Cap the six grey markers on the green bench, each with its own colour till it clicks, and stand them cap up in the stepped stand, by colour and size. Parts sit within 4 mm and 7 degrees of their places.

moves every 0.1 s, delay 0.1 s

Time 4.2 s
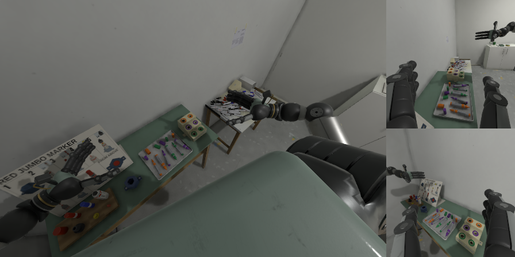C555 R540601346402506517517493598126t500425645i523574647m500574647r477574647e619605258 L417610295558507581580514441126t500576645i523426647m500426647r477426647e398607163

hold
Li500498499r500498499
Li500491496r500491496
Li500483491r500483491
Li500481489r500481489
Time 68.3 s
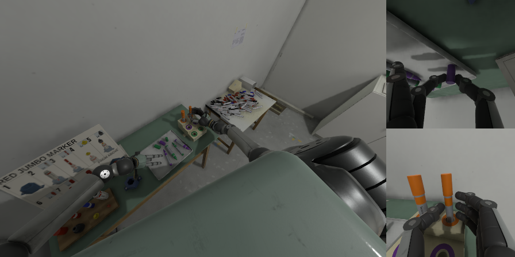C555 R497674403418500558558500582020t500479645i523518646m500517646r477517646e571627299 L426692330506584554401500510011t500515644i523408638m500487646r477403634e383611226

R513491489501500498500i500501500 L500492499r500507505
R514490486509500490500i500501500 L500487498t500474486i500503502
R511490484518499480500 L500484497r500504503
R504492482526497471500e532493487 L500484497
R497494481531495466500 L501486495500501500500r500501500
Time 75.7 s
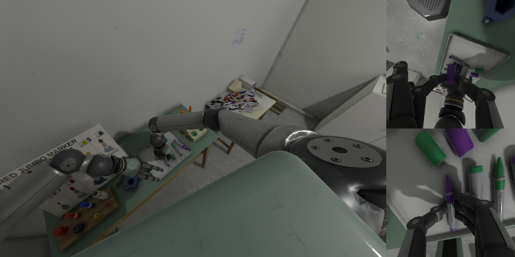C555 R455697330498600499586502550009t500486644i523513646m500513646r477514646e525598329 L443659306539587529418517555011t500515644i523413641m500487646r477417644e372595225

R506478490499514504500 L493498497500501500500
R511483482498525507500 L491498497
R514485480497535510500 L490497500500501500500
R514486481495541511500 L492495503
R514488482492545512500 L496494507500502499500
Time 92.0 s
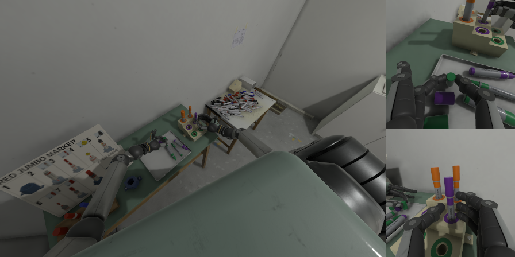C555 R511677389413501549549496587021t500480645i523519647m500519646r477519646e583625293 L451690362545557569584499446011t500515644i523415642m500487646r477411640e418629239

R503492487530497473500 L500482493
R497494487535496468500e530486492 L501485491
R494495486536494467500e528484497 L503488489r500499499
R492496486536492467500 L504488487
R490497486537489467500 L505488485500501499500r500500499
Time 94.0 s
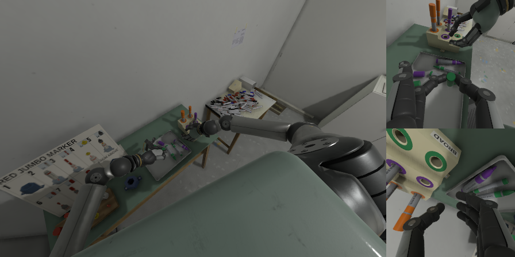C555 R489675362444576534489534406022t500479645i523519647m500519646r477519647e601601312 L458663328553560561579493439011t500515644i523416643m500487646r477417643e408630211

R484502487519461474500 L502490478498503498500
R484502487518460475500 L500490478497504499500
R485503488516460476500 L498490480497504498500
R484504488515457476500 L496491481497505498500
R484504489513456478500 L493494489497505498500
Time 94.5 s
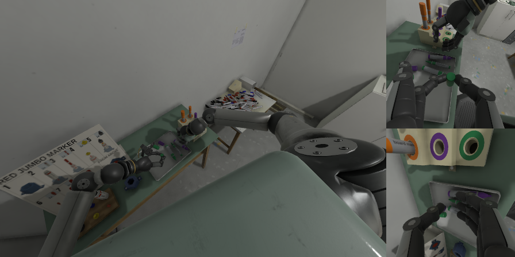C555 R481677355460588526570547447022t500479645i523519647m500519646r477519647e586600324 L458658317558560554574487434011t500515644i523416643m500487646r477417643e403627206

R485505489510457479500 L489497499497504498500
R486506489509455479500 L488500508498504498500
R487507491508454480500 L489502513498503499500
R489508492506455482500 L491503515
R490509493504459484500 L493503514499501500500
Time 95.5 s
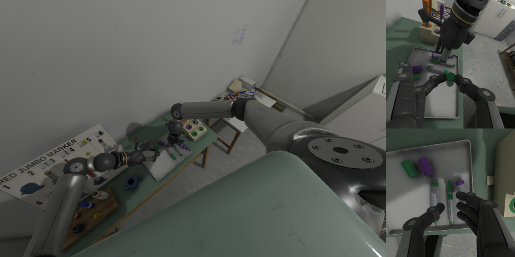C555 R471685348487598512575502566022t500479645i523519647m500519646r477519647e552592337 L451659324564561547569482430011t500515644i523416643m500487646r477417643e398624217

hold
hold
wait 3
R502500500 L502499500
hold
hold
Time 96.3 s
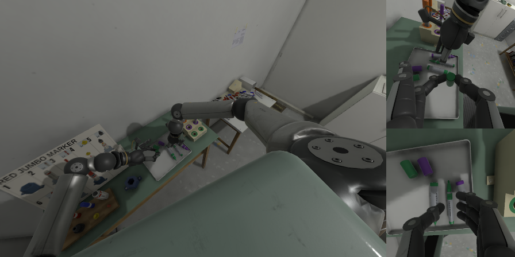C555 R472685349487598512576502566022t500479645i523519647m500519646r477519647e553592337 L451659324564561547569482430011t500515644i523416643m500487646r477417643e398624218

hold
R500507496497500496500t500501500r500499500
R500515493494500493500t500505498i500498499m500498499r500497499
R499519492494500492500t500501500i500499500m500500501r500499500 L500500499
R499518494495500494500t500505498i500497499m500498499r500497499
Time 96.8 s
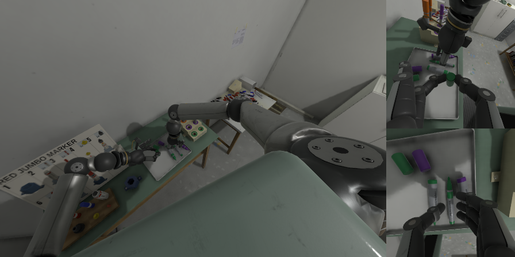C555 R472690347493600506576501565020t500481644i523518646m500519646r477518646e548593337 L451659324564561547569482430011t500515644i523416643m500487646r477417643e398624218

R499512497497500497500t500507498i500496499m500496499r500496499
R500508498t500499501i500500501m500499500r500501500
R500503498m500501501
R499501497i500502501 L501499499
R497500496
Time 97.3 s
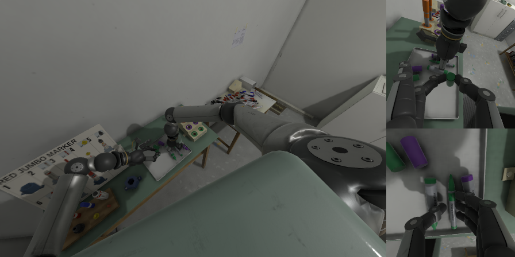C555 R471695345498600502576500565017t500482644i523517647m500517646r477517646e541595335 L451659324564561547569482430011t500515644i523416643m500487646r477417643e398624218

R496501495
R498503497
R500504499
R501504499
R501503499
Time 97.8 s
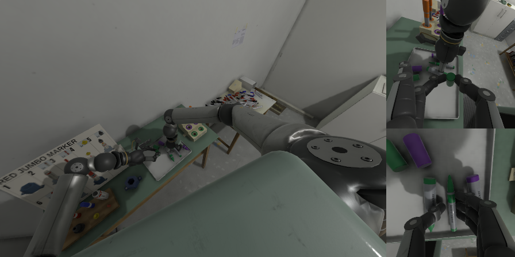C555 R470697344498600502576500565019t500481645i523518647m500518647r477518646e539596334 L451659324564561547569482430011t500515644i523416643m500487646r477417643e398624218

hold
Rt500499500
Rr500500501
hold
Rt500501500i500498500m500498500
Rt500505500i500495500m500495500r500496501
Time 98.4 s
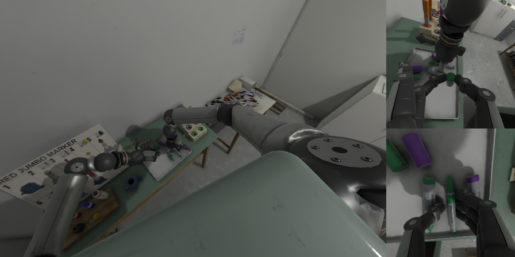C555 R470697344498600502576500565020t500480645i523518647m500518647r477518646e539596334 L451659324564561547569482430011t500515644i523416643m500487646r477417643e398624218

Ri500495500
Ri500495500m500495500r500496500
Rt500499500i500494500m500495500r500495500
Rt500499500i500499500m500500499r500495500
Rt500501499i500499499m500499499r500501500
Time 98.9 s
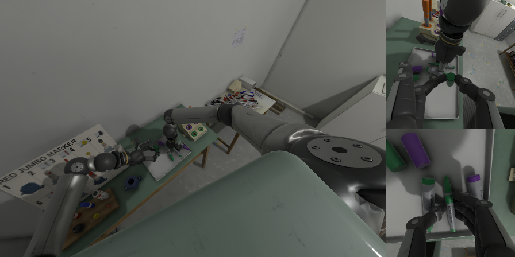C555 R470697345498600502576500565012t500483645i523512647m500513647r477514647e539596334 L451659324564561547569482430011t500515644i523416643m500487646r477417643e398624218

Rt500513496i500495498m500495498r500497499
Rt500523489i500489495m500488495r500491496
Rt500529484i500484493m500484493r500486494
Rt500527485r500485494
Rt500526486
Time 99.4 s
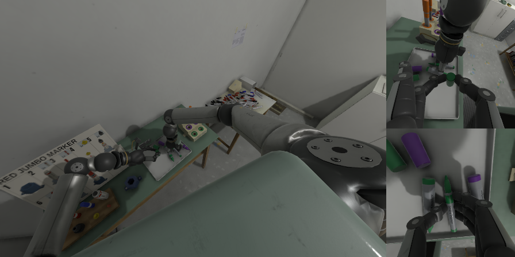C555 R470697344498600502576500565009t500486644i523512646m500513646r477514646e539596334 L451659324564561547569482430011t500515644i523416643m500487646r477417643e398624218

Rm500483493
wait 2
R502490499500501501500
R504479500500505502500
R513477505500517505500
R521482507498529508500
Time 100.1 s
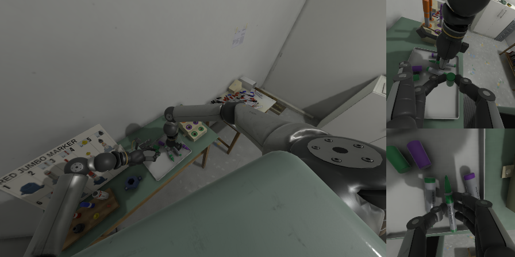C555 R471692345496600503580502560008t500486644i523511646m500513646r477514646e542595335 L451659324564561547569482430011t500515644i523416643m500487646r477417643e398624218

R524484508495539511500
R521485506493544514500
R517487504491547514500
R513489502489548514500
R510490501486548514500
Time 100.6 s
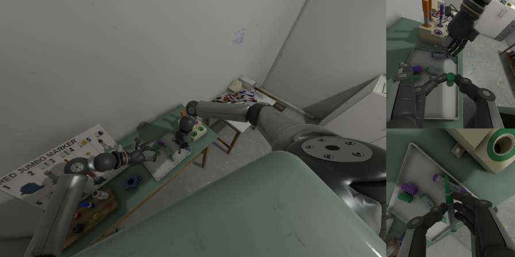C555 R480684348475597502595525484008t500486644i523511646m500513646r477514646e567597333 L451659324564561547569482430011t500515644i523416643m500487646r477417643e398624217

R509491499483546514500
R507492498481545514500
R506493498479545514500
R505493498476544515500
R504494497474543515500
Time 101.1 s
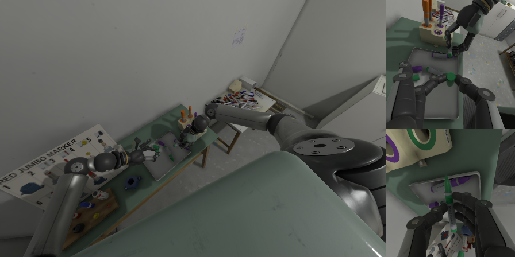C555 R484679348452588501538522410008t500486644i523511646m500513646r477514646e586601323 L451659324564561547569482430011t500515644i523416643m500487646r477417643e398624218

R503495496472541514500
R502496495469540514500
R502496496468537513500
R501497496466537514500
R500498495464535514500
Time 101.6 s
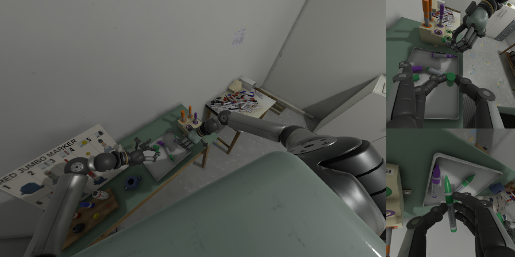C555 R485677347431572500465466413008t500486644i523511646m500513646r477514646e597605311 L451659324564561547569482430011t500515644i523416643m500487646r477417643e398624218

R500498494463533513500
R500498494460531513500e501517475
R499499494459529514500
R499501495458527513500
R498501495456525513500
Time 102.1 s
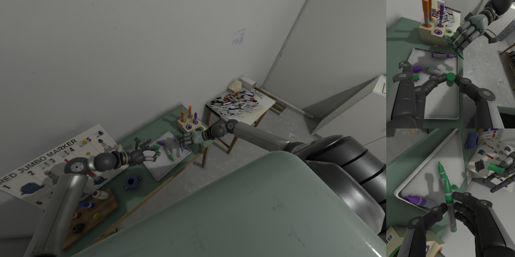C555 R485676344414552500448415490008t500486644i523511646m500513646r477514646e600613298 L450659324564561547569482430011t500515644i523416643m500487646r477417643e398624218

R497501494455522514500 Lt500473485m500539476r500501500
R498503494455519513500
R498504494454517513500
R497505494452516513500 L502499500r500503501
R497506495451513513500 L510496507500502500500
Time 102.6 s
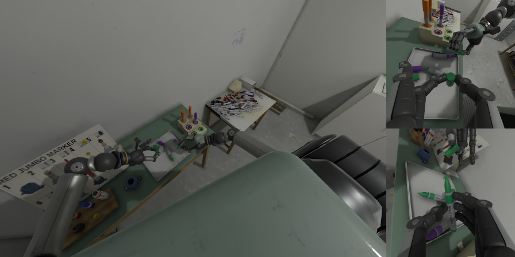C555 R483677342404528500481437575008t500486644i523511646m500512646r477514646e593623287 L451659324564561547569482430011t500515644i523416643m500486646r477418643e398624218

R497508495452510513500 L521493516500503501500
R498511497458507511500 L531492525500504502500r500502501
R499512498465504509500 L537494527500504502500
R500510498475502506500 L530501520500504501500
R500507498487501503500 L518508509
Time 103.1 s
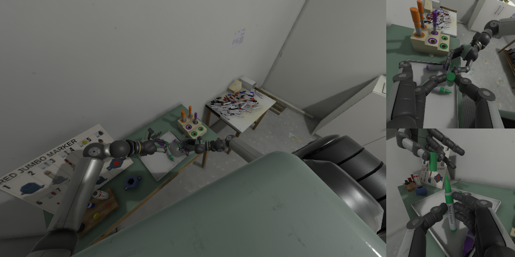C555 R482682340400506500501509600008t500486644i523511646m500512646r477514646e580629286 L465657335565563542565483426011t500515644i523416643m500486646r477422645e403624232

R500503498495500501500 L507506501
Rt500525487m500482492r500486495 L502502498501500500500
R499499498
hold
hold
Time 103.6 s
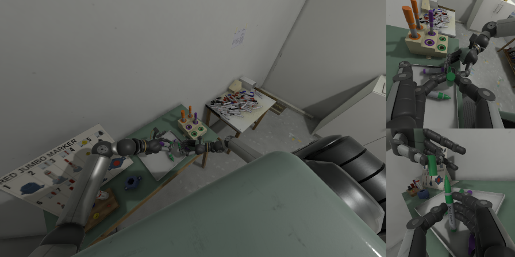C555 R482684340400505500501517599008t500486644i523511646m500512646r477514646e578629288 L468659337566562542563483425011t500515644i523416643m500486646r477422645e406625235

hold
hold
hold
L499499498
hold
L499499499
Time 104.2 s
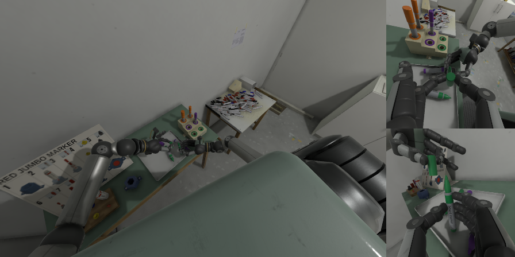C555 R482684340400505500501517599008t500486644i523511646m500512646r477514646e578629288 L468659337566563542564483425011t500515644i523416643m500486646r477422645e406625235

R499499499
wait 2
R500500498 L509498506502500500500
R500501498 L517498513503500500500
R501501499 L517499514503500500500
L514500511503500500500
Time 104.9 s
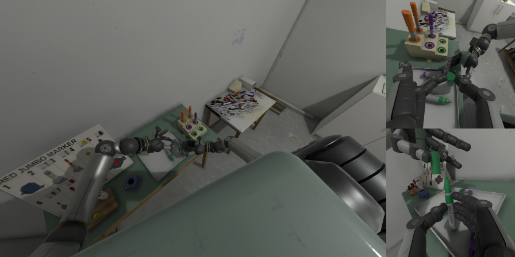C555 R482684340400505500501517599008t500486644i523511646m500512646r477514646e578629288 L472659340566562543563485424011t500515644i523416643m500486646r477422645e408625238

R500500499 L509500506
L505500502501499500500
L502501500501499500500
L501503499
L500505498
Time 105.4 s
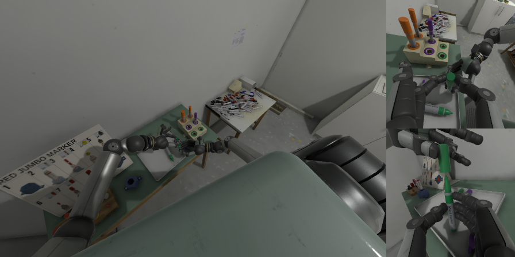C555 R482685340400505500500517599008t500486644i523511646m500512646r477514646e577629288 L476660344566560545564487424011t500515644i523416643m500486646r477422645e412626239

L500508497
L501511497
L501512497
L501513497
L501513497
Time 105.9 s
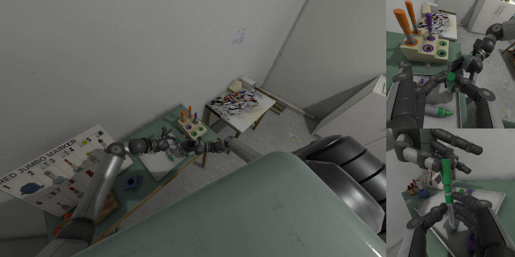C555 R482685340400505500501517599008t500486644i523511646m500512646r477514646e577629288 L476665343566560545564487424011t500515644i523416643m500486646r477422645e412627238

L501512497
L501512497
L501512497
L500514496
L500513496t500475487m500540475
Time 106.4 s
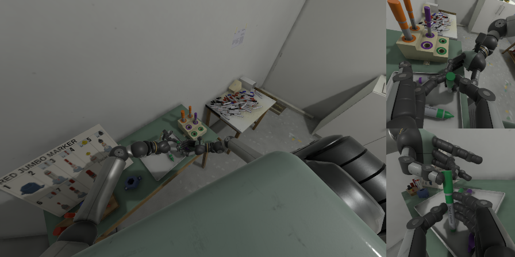C555 R482685340400505500501517599008t500486644i523512646m500512646r477513646e577629289 L477670343566559546564488424011t500514643i523416643m500486646r477422645e414628237

L500513496
hold
hold
L500505497
L500499497
L500495499
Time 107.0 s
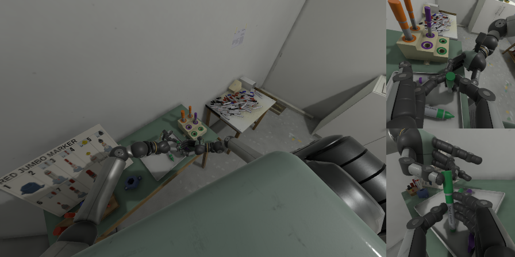C555 R482685340400505500501517598008t500486644i523512646m500512646r477513646e577629289 L477669343566559546564488424011t500514643i523416643m500486646r477422645e414628237

L500493500
R500498499500500500500 L500494499
hold
R500501498
hold
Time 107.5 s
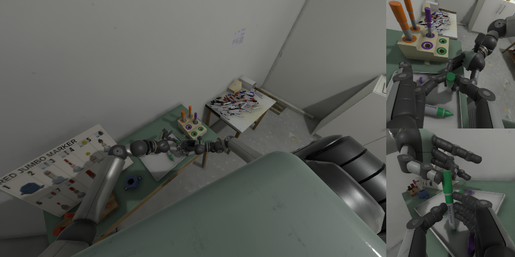C555 R482684340400504500500517599008t500486644i523511646m500512646r477513646e577629288 L477668343565560546564488424011t500515644i523416643m500486646r477422645e413628237

Lt500480490i500496498m500532482
Lt500493498i500499499m500512496
Lt500501500i500501500m500500501
Li500501501m500499500
Lt500500499
Rt500524488r500486494 Lt500500499m500500499
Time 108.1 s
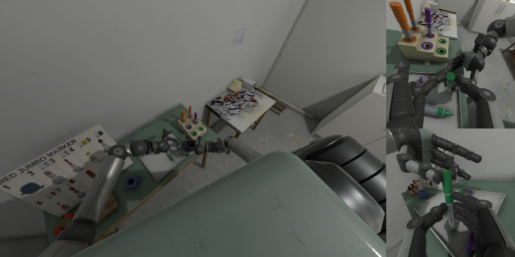C555 R482684340400504500500517598008t500486644i523511646m500512646r477513646e577629288 L477668343566560546564488424015t500517644i523416643m500484647r477422645e413628237

Lt500503500i500498499m500497499r500496498
Lt500507500i500492495m500494499r500489494
Lt500508501i500491494r500484491
Lt500505501i500488491r500484490
R500498499 L498498498t500502501m500499501r500487491
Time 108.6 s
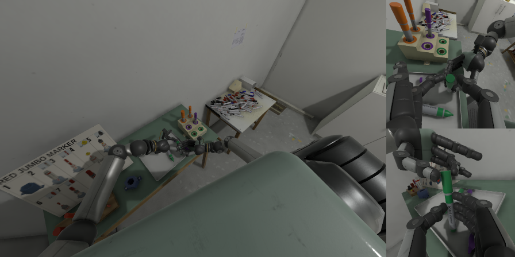C555 R482685340400505500500517598008t500486644i523511646m500512646r477513646e577629288 L477667343566560546564488424025t500522644i523410639m500479646r477413640e413628237

R500491500500501500500 L493489495i500495496r500491493
R502484504501503500500 L487481493501501503500i500496497r500494495
R510477513502506501500 L479483496507507517500i500496497
R520473524503510502500 L473491502513514532500r500498498
R527476531503512502500 L472501508513519539500i500496496
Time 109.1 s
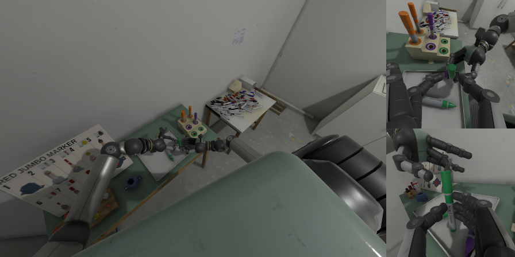C555 R484678343400504505505516599008t500486644i523511646m500512646r477513646e580630284 L471662341561565546562498421028t500524645i523401633m500478647r477399630e408625237

R530481534503512502500 L473510513511521541500
R531486536504512501500 L474517516508522541500i500496496
R532489536504512501500 L475521517504523539500
R533491536503513501500 L476523516500524538500i500496496e504475540
R532495534503513501500 L479525515498523536500e510476539
